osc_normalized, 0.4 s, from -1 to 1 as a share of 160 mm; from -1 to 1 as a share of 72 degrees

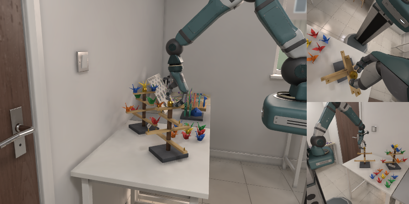R 533 54 268, 52 -4 -85, -85 2 -52, 30, tips 15 24 124, 23 69 125, 7 69 125. Base. Camera 108 1005 506, 47 -85 -23, -87 -49 3

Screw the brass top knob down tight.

[0.000, 0.000, 0.000, 0.000, 0.000, 0.000, 0.67, 0.001, 0.022, 0.000, 0.000, -0.018, 0.000, 0.000, -0.030, 0.000, 0.000, 0.000, 0.000]
